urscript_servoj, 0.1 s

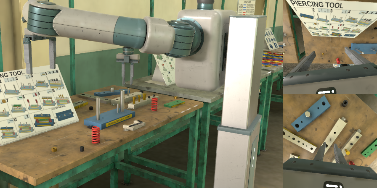R joints 76 58 -81 86 -97 86 -79, 633 -460 112, -1 1 -100, -96 -27 0, 34. L joints 100 41 -90 92 98 -97 51, 648 257 300, 0 0 -100, 0 -100 0, 128. Torso joints 742. Base. Camera -373 1412 579, 43 -87 -24, -90 -44 3
servoj([1.3222, 1.0159, -1.4147, 1.5010, -1.6891, 1.5042, -1.3702]) # right
rq_move(187) # right
servoj([1.7451, 0.7203, -1.5627, 1.6054, 1.7046, -1.6872, 0.8954]) # left
rq_move(0) # left
set_torso([0.742])
set_base([0.000, 0.000, 0.0000])

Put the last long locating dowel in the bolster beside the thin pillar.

servoj([1.3182, 1.0245, -1.4149, 1.4887, -1.6938, 1.4981, -1.3896]) # right
set_base([0.000, 0.000, 0.0003])
